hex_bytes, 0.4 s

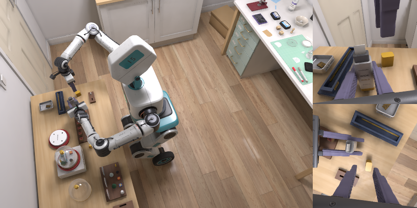R -556 1406 956, 0 100 -1, -57 1 82, 42. L -583 1494 902, -53 42 74, 81 0 58, 33. Base. Camera 1537, 1 86 51, 100 -1 0

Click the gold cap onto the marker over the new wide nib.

7558A9AAD800800800AC6800800800800800800D1A800800800
